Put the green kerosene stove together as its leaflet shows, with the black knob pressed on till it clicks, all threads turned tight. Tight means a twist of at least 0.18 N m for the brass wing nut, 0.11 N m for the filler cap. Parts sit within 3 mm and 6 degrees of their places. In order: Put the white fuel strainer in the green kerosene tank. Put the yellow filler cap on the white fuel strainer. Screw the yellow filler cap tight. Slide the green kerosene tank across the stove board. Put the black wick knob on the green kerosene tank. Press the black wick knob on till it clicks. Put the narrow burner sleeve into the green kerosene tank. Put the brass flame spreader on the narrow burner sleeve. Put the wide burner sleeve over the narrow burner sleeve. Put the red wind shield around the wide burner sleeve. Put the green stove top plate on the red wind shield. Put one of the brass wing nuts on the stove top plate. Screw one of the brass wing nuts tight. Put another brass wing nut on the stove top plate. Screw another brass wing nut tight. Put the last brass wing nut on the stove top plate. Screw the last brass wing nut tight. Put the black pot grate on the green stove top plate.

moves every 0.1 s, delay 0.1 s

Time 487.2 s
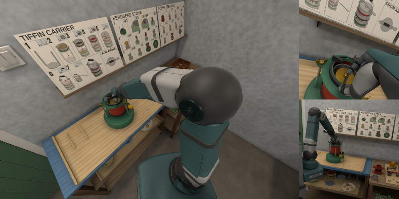C549 R441631360468595496463491592018t515525624i515570625m507545562e522536283

R501499500500500500500t502517496i503483496
Rt501506499i501494499
Rt500499500i500501500
Rt500497500i500503500
Rt500495500i500505500
Rt500492500i500507500m500499505
Ri500505500m500499506
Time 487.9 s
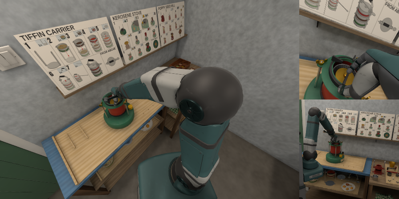C549 R441630361468595496463491592026t515519624i515575625m507544563e522536283

Rt500496500m500500506
Rm500500506
Rm500500506
hold
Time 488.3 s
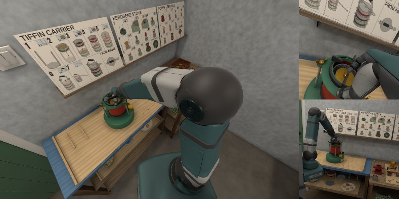C549 R441630361468595496463491592031t515515624i515578625m507544573e522536283

hold
R501491498
R505482494501498499500
R516481483504496498500
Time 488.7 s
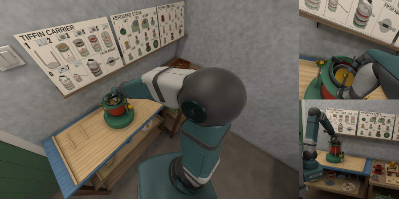C549 R442627359468595496462491592031t515515624i515578625m507544574e524535280

R527487472507493497500
R534490464509492497500
R535491463509492496500
R529493470507494497500
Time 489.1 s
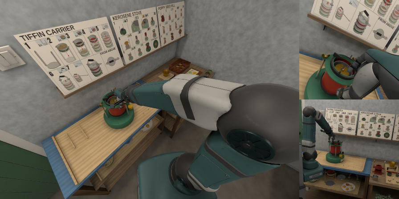C549 R455622347472596505452482586031t515515624i515578625m507544574e539533265

R520495479505496497500
R510498490502497498500
hold
hold
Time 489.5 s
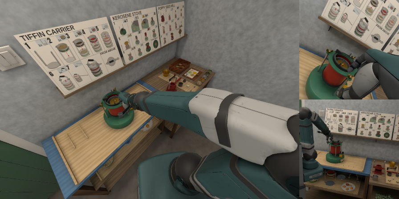C549 R461621341474596509448479583031t515515624i515578625m507544574e545534258

hold
R500500499
hold
R500500500
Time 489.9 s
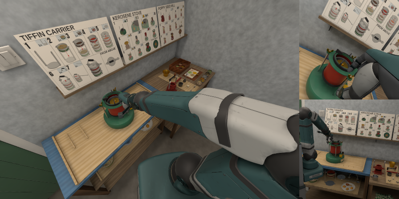C549 R461621341474596508448479583031t515515624i515578625m507544574e545534258

hold
hold
hold
hold
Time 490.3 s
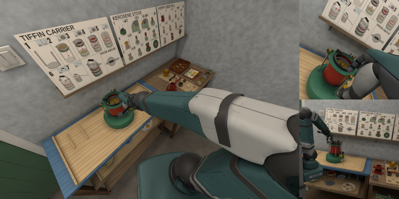C549 R461621341474596508448479583031t515515624i515578625m507544574e545534258

done
